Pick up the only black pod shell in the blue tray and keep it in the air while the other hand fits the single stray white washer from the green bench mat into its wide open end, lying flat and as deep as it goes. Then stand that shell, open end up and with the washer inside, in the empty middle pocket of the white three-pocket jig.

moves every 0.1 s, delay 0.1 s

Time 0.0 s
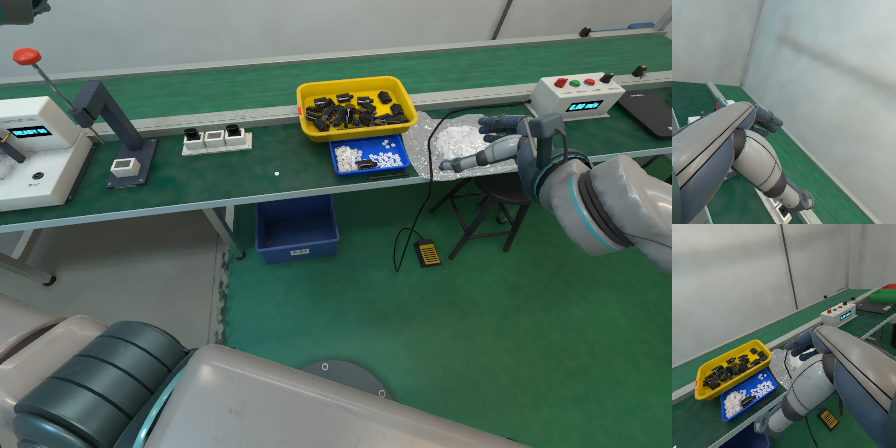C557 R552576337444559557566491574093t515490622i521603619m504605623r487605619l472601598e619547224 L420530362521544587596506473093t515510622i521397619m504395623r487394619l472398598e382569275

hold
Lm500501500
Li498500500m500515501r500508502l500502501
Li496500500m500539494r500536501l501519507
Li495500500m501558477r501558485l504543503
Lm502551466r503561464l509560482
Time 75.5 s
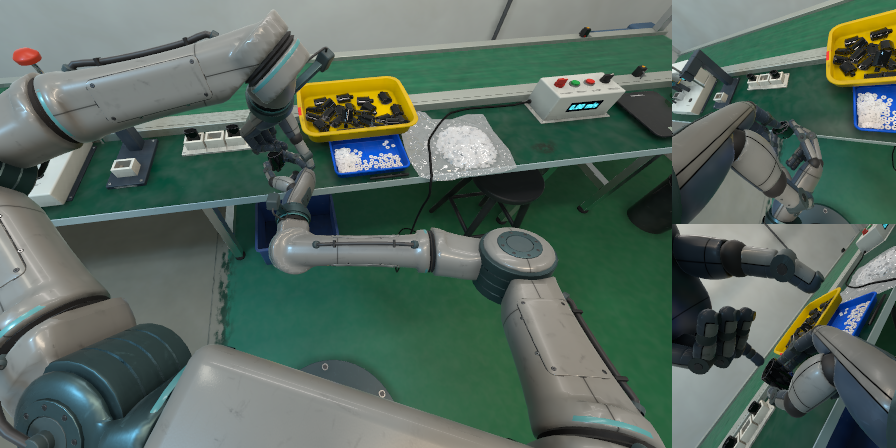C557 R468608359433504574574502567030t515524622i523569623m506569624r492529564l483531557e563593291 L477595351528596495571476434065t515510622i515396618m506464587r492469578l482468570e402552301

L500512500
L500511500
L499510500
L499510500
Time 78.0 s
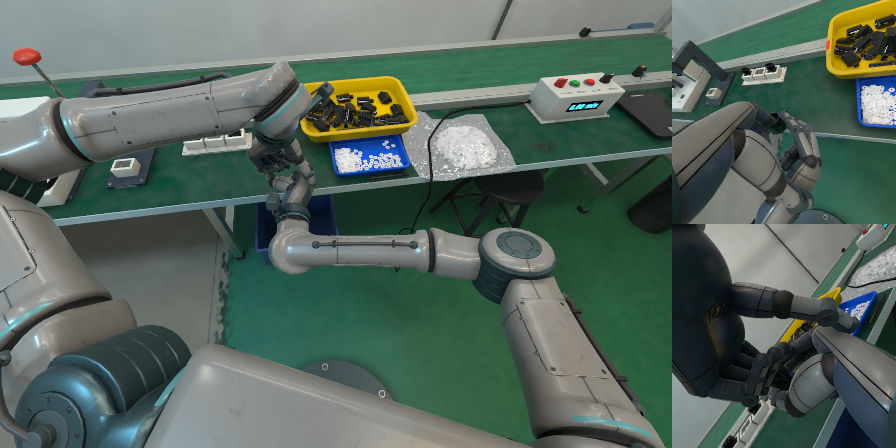C557 R468608359433504574574502567030t514524622i523568623m506569623r492529564l483531557e562593291 L476605351527596496571477433065t515510622i515397619m506464587r492469578l482468570e401555302

L500490499
Rt504527490m500489496 L501486500
L501483500i500501500
Rt500527491m499490497 L498481501500500501500
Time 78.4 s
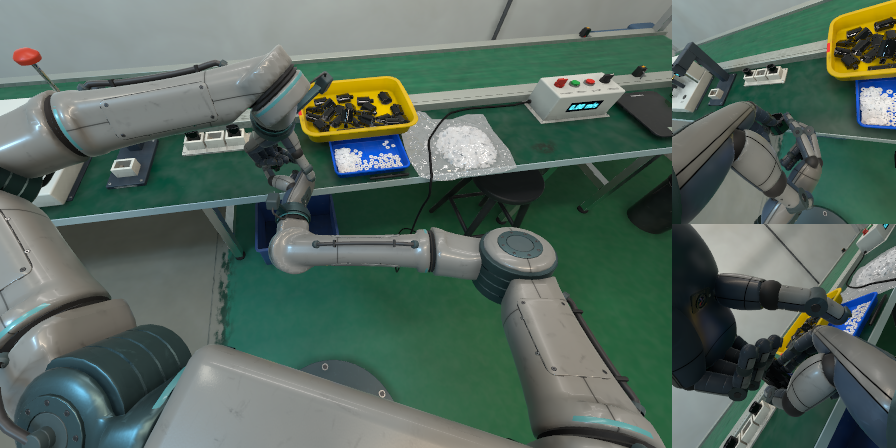C557 R468607359433504574574502567029t519524622i524568623m506567623r492529564l483531557e563593291 L477600351528596495571476434065t515510622i516395618m506464587r492469578l482468570e402553301

L493480503500500502500
L485481508501501505500e499494496
L476485513502501508500e498495495
Rt500526490m500489496 L467489517502501511500e496495493
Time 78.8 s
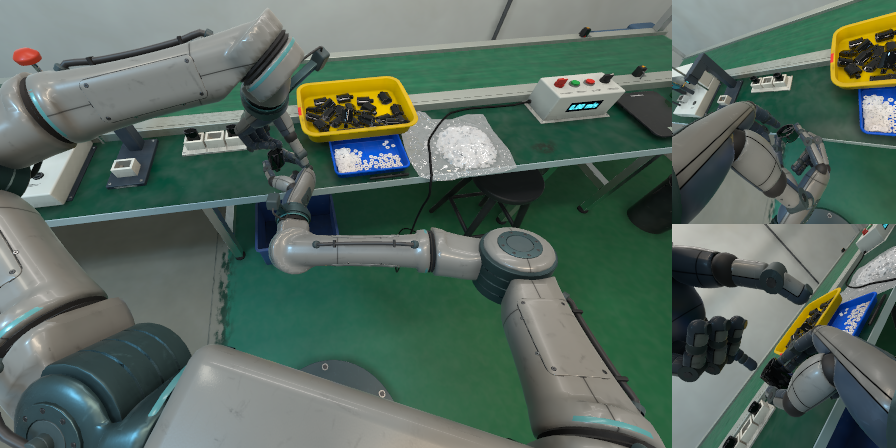C557 R468607359433504574574502567029t518524622i524569623m506568623r492529564l483531557e563593291 L472592353522597496571481433065t515510622i516397618m506464587r492469578l482468570e401550299

L462493519502501513500e494496492
L462498518503501513500
L465501517503501512500
L475502512502500509500
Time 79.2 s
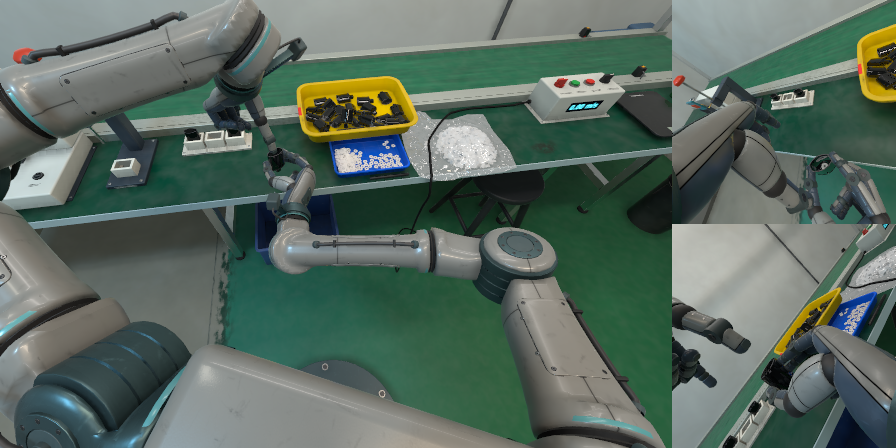C557 R468608359433504574574502567029t516524622i524568623m506568623r492529564l483531557e563593291 L455589361504600499572496431065t515510622i516396618m506464587r492469578l482468570e398549296

L484501508501500507500
L492501504
hold
hold
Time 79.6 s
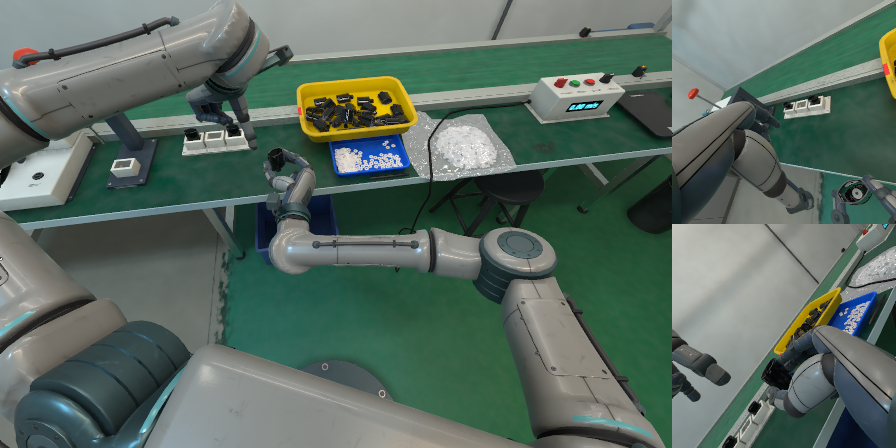C557 R468608359433504574574502567029t516524622i524568623m506568623r492529564l483531557e563593291 L448590364496600500572503431065t515510622i516396618m506464587r492469578l482468570e398549295

L500500500
L501500500
L505499498500500498500
L511499495499500496500
L520498490499499494500
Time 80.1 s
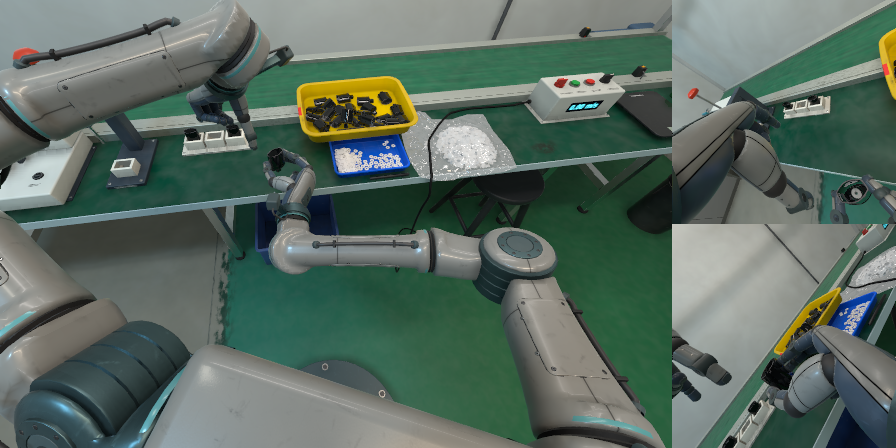C557 R468608359433504574574502567029t516524622i524568623m506568623r492529564l483531557e563593291 L450590364498600500572501431065t515510622i516396618m506464587r492469578l482468570e398549295

Rt501526491 L529497486499499491500
L535498483498499489500
L536500482497499488500
L535502482497499488500
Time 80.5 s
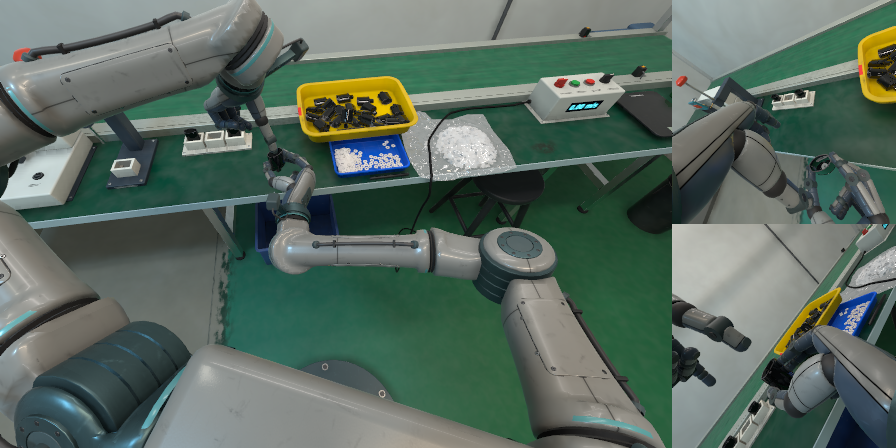C557 R468608359433504574574502567029t515524622i524568623m506569623r492529564l483531557e562593291 L464589357512599498573490432065t515510622i516396618m506464587r492469578l482468570e401548298

L531503484498500489500e505507508
L523504488498500491500
L515503493499500494500
L507501497
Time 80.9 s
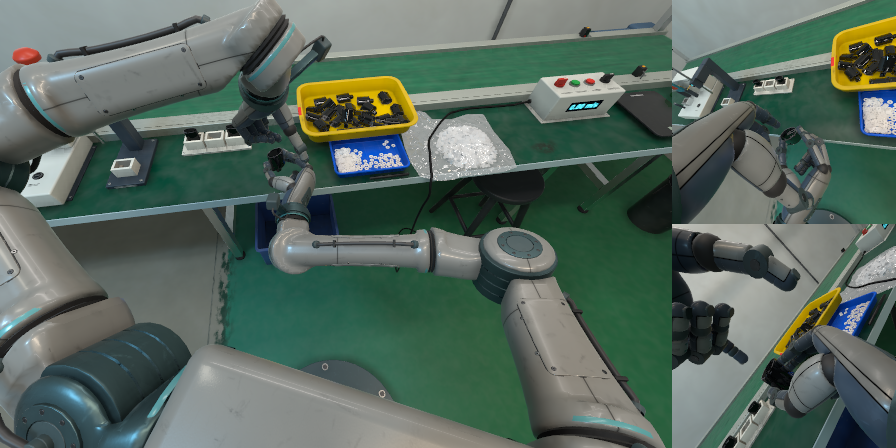C557 R468607359433504574574503567029t515524622i524568623m506569623r492529564l483531557e562593291 L476590351526596495571477433065t515510622i516396618m506464587r492469578l482468570e403550301

L502500499499500499500
hold
hold
L499503500
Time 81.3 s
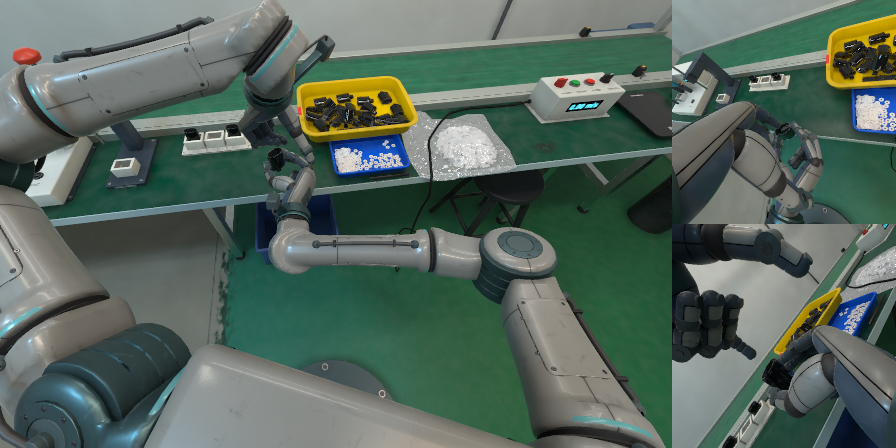C557 R468607359433504574574502567029t515524622i524568623m506569623r492529564l483531557e563593291 L477590351528596494571476433065t515510622i516396618m506464587r492469578l482468570e403550301

L499507500
L499510500500500499500
L499512500
L499513499500500499500
